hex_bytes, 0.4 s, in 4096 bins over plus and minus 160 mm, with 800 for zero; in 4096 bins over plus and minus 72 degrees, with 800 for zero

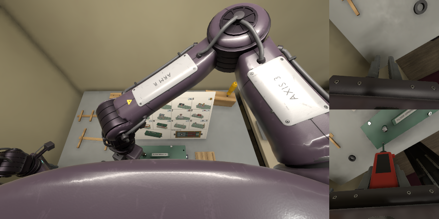R -139 546 88, -9 98 -18, 88 -1 -47, 42. L -484 646 58, 0 100 0, 78 0 -63, 18. Base. Head 0 60. Camera 769, 0 87 50, 100 0 0

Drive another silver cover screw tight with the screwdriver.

7E980376A80A8037B7B5E8017FB802800800800D6A800800800800800
